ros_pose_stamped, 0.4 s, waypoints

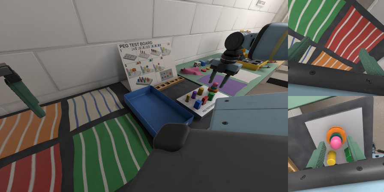R 152 -696 94, 1 -1 -100, -93 36 -2, 48. L 432 -1 239, 0 0 -100, 0 100 0, 110. Base. Head -54 37. Camera 198 -70 371, 46 -65 -60, -81 -58 0
right_pose: {position: {x: 0.1519, y: -0.6955, z: 0.0944}, orientation: {x: -0.564, y: 0.825, z: -0.009, w: 0.001}}
right_gripper: {position: 0.0480}
left_pose: {position: {x: 0.4322, y: -0.0014, z: 0.2394}, orientation: {x: -0.001, y: 1.000, z: 0.000, w: 0.000}}
left_gripper: {position: 0.1100}
base: {forward: 0.0000, left: 0.0000, turn_left: 0.000}
head: {pan: -0.951, tilt: 0.649}

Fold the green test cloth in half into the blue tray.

right_pose: {position: {x: 0.1517, y: -0.6955, z: 0.0965}, orientation: {x: -0.566, y: 0.825, z: -0.007, w: 0.001}}
left_pose: {position: {x: 0.4324, y: -0.0017, z: 0.2391}, orientation: {x: -0.001, y: 1.000, z: 0.000, w: 0.000}}
head: {pan: -0.949, tilt: 0.650}
